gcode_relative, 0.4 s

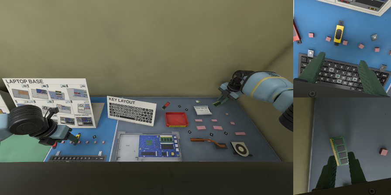R 592 -518 42, 0 0 -100, -91 -41 0, 23. L 316 378 94, -1 1 -100, -1 -100 -1, 63. Base. Head 0 50. Camera 171 0 586, 64 0 -77, 0 -100 0

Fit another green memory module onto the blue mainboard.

T1 G91 G1 X1.1 Y-0.3 Z-22.0 A0.1 B0.6 C-0.1 S20.5
